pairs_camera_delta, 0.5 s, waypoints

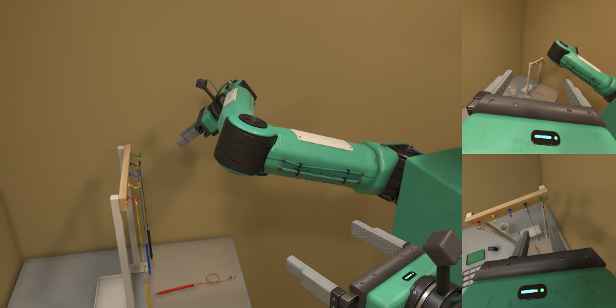R -136 -45 1225, -78 54 33, 6 -46 89, 41. L 125 119 539, -60 -30 74, 80 -27 53, 110. Camera 1895, 0 -89 -46

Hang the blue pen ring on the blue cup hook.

R: position x=-93 y=+68 z=+14 rotation rx=-0.8 ry=-13.1 rz=-3.1 grip=-5 | L: position x=-1 y=+0 z=+1 rotation rx=+0.0 ry=+0.0 rz=+0.1
